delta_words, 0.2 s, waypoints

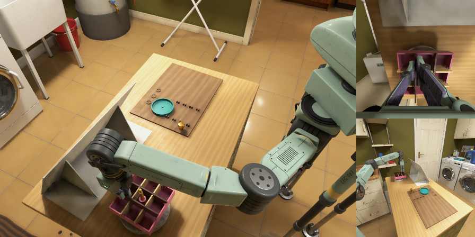R -166 747 336, 0 100 0, 49 0 87, 3. Base. Camera 861, 0 76 65, 100 0 0

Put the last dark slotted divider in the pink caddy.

R down 11 tipaway 0 close 3 B500500500
